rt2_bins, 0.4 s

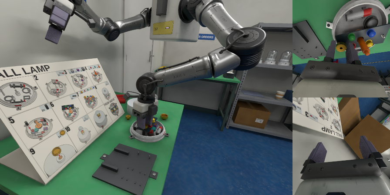R 661 185 403, 35 55 -76, -24 83 50, 94. L 389 355 72, 0 0 -100, -96 -27 0, 31. Base. Camera 655 778 380, -49 -79 -36, -86 51 7

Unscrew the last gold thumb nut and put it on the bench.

0 128 128 128 128 128 128 0 130 125 128 128 128 128 149 128 128 128
